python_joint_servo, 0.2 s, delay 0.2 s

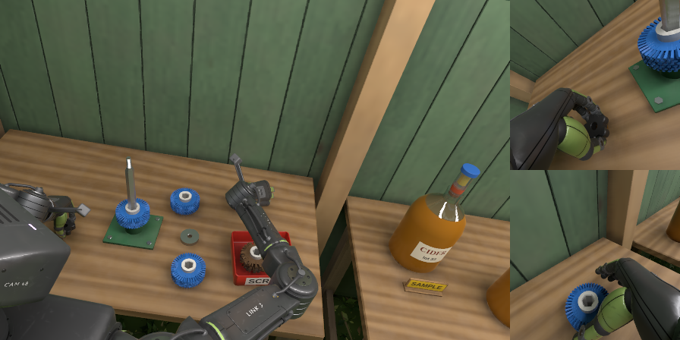R joints 71 43 -77 76 31 -58 119, 702 -299 826, 53 33 -78, 53 -85 -1, 96, tips 15 -12 123, 21 106 124, 4 106 126, -12 107 121, -27 101 104. L joints 109 40 -127 125 48 -70 110, 453 166 805, 0 0 -100, -98 -22 0, 24, tips 14 -27 124, 26 -66 126, 4 -66 125, -10 -43 56, -22 -42 51. Torso joints 312. Base. Camera -165 -291 1674, 75 -1 -66, 12 -98 15
right.servo_j([1.235, 0.745, -1.339, 1.327, 0.543, -1.008, 2.070])
right.gripper.move(0.096)
right.move_thumb(0.015, -0.012, 0.123)
right.move_index(0.021, 0.106, 0.124)
right.move_middle(0.004, 0.106, 0.126)
right.move_ring(-0.012, 0.107, 0.121)
right.move_little(-0.027, 0.101, 0.104)
left.servo_j([1.896, 0.692, -2.212, 2.174, 0.846, -1.219, 1.924])
left.gripper.move(0.024)
left.move_thumb(0.014, -0.027, 0.124)
left.move_index(0.026, -0.066, 0.126)
left.move_middle(0.004, -0.066, 0.125)
left.move_ring(-0.010, -0.043, 0.056)
left.move_little(-0.022, -0.042, 0.051)
torso.move(0.312)
base.move(0.000, 0.000, 0.000)

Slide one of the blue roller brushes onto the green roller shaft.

right.servo_j([1.182, 0.690, -1.339, 1.236, 0.489, -0.942, 2.094])
right.move_middle(0.004, 0.107, 0.126)
right.move_little(-0.028, 0.104, 0.102)
left.servo_j([1.896, 0.692, -2.212, 2.175, 0.846, -1.220, 1.925])
left.gripper.move(0.009)
left.move_thumb(0.014, -0.049, 0.117)
left.move_index(0.021, -0.054, 0.122)
left.move_middle(0.006, -0.050, 0.118)
left.move_ring(-0.011, -0.043, 0.055)
left.move_little(-0.021, -0.041, 0.051)
